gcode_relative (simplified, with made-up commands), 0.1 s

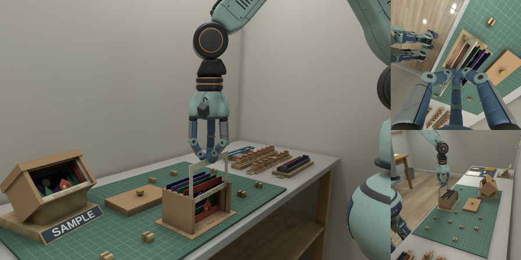R 326 253 172, -2 -1 -100, 100 0 -2, 0, tips 0 -8 147, 5 4 146, -6 4 146. Base. Camera -72 778 349, 63 -75 -17, -76 -65 2

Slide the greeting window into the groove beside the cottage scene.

G91 G1 X0.1 Y-1.5 Z-12.4 A1.0 B0.0 C0.0 S2.5
